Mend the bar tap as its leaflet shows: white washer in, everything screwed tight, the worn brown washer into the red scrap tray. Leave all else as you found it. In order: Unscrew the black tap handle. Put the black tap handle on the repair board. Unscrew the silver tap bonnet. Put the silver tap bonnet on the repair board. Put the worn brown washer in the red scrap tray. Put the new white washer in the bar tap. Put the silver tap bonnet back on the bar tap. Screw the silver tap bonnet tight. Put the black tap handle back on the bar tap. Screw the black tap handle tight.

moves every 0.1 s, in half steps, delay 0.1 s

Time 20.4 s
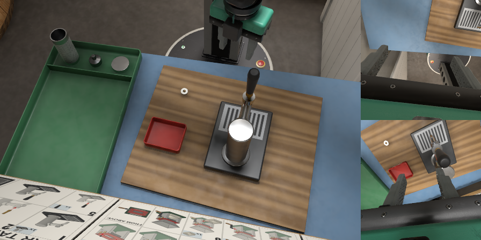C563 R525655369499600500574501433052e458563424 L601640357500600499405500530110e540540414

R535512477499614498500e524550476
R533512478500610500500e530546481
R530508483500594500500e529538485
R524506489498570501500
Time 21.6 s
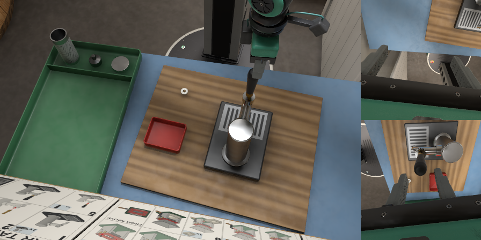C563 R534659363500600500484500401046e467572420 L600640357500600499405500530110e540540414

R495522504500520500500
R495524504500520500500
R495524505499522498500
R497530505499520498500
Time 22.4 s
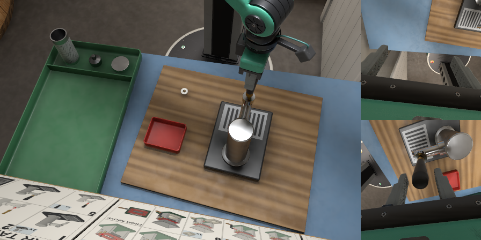C563 R533674364500600500461501408046e468578418 L600640357500600499405500530110e540540414

R499530502e499534490
R499514502498500501500e496524493
R497504505
hold
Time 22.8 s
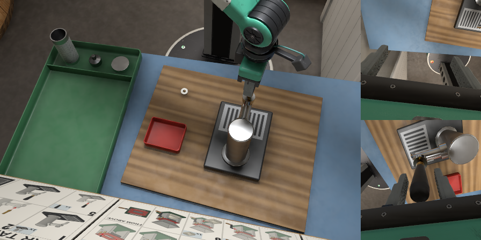C563 R533679364500600500461500408046e468582417 L600640357500600499405500530110e540540414

R499498502
R499498502500500500460
R499498502500500500460
R499498502500500500469
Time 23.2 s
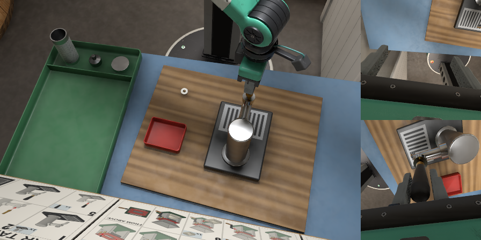C563 R533679364500600500461500408026e468582417 L600640357500600499405500530110e540540414

hold
hold
R499498502500470500500
R499498502500426500500e473540491
R497498503498396501500
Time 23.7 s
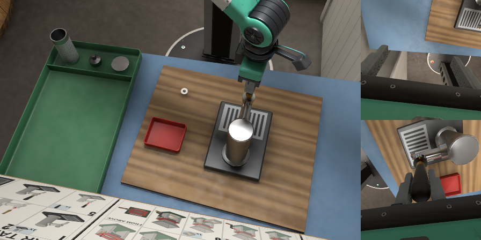C563 R533679364500600500476500403026e466585416 L600640357500600499405500530110e540540414

R497498503499388498500
R497498503500386500500
R499498502498386501500
R499498502498386501500
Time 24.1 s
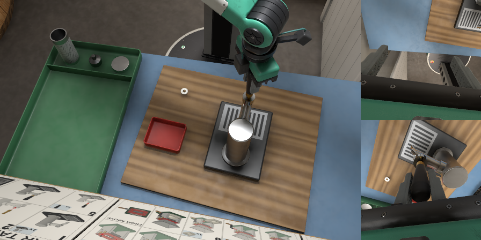C563 R533679364500600500553500415026e462590415 L600640357500600499405500530110e540540414

R497498503500386500500
R497498503500386500500
R497496503498386501500
R497496505498386501500
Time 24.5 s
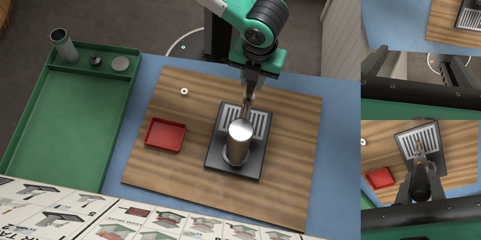C563 R533679364501600500598499482026e459595414 L600640357500600499405500530110e540540414

R497498503499384502500
R495498504499384502500
R495498504499386502500
R494498502499386502500
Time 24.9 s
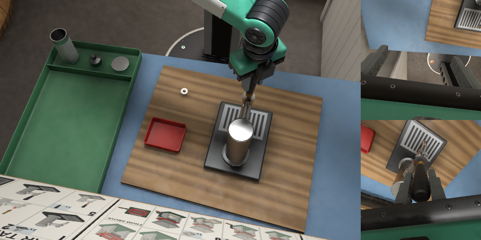C563 R533679364501600500580499561026e458598414 L601640357500600499405500530110e540540414

R494498502499386502500
R496498499498386501500
R496498501498386501500
R498498501496386501500
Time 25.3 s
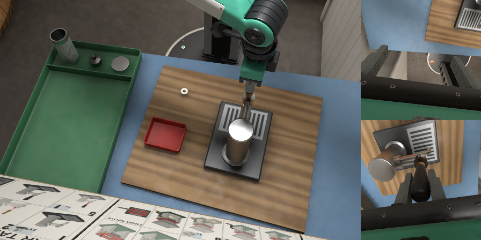C563 R533679364501600501509499600026e457601414 L600640357500600499405500530110e540540414

R498498501496386501500e504506499
R498496501498386501500
R499496502498386501500
R499498502498386501500
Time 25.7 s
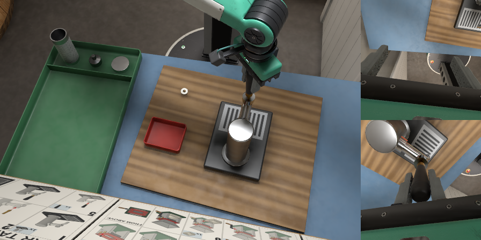C563 R533678364500600500433500574026e456603414 L600640357500600499405500530110e540540414

R499498502498386501500
R497498503500386500500
R497496503501386502500
R497498503499386502500
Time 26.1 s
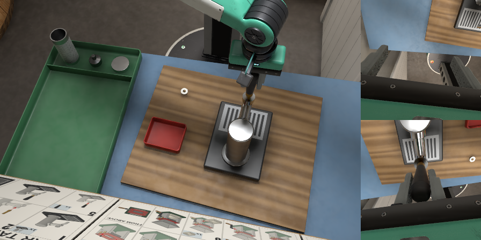C563 R533678364501600500400501501026e456605414 L600640357500600499405500530110e540540414

R497498505499386502500
R495498504499414502500
R495498504501458502500
hold
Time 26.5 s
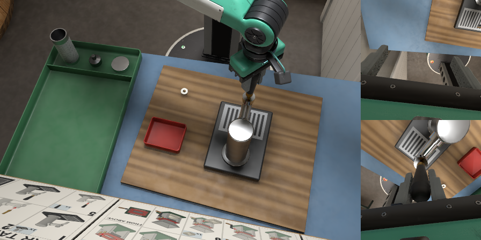C563 R533678364501600500422501437026e455606414 L600640357500600499405500530110e540540414

hold
R496498501499502502515
hold
hold
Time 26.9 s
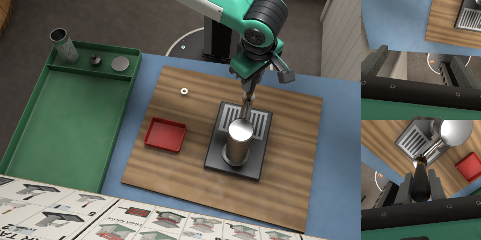C563 R533678364500600500423501437041e456606414 L600640357500600499405500530110e540540414

hold
hold
R501498504
R502498506
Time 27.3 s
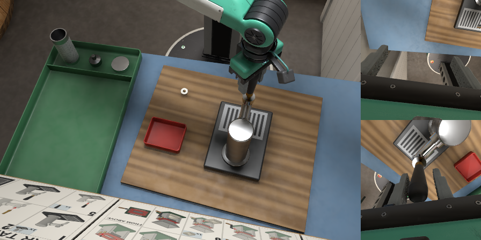C563 R533678364500600500423500437041e456606414 L600640357500600499405500530110e540540414

R502498506500528500500
R501496504500572500500
R499496504499602498500e504492499
R499498504499612498500
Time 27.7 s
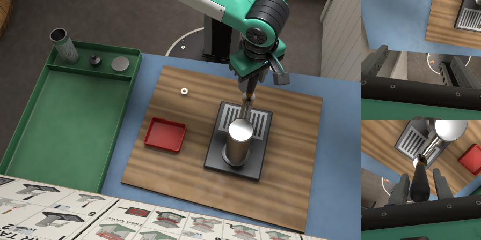C563 R533678364500600500406500466041e456605414 L600640357500600499405500530110e540540414

R499498502500612500500
R499498502500612500500
R499498502500612500500
R499498502499614498500
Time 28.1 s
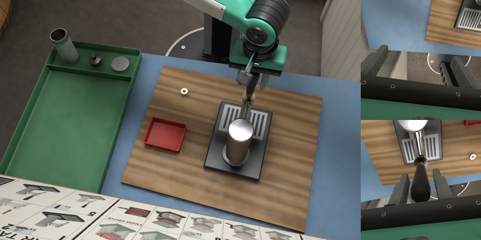C563 R533678364500600500410500544041e457603414 L600640357500600499405500530110e540540414

R499496502499614498500
R499498504502612499500e508492500
R499498504502612499500
R499498504500612500500
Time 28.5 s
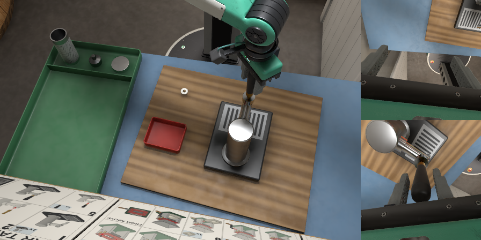C563 R533678364500600500471499596041e458601414 L600640357500600499405500530110e540540414

R499498504500612500500
R499498502500612500500
R499498502500614500500
R499498502500614500500e507488502
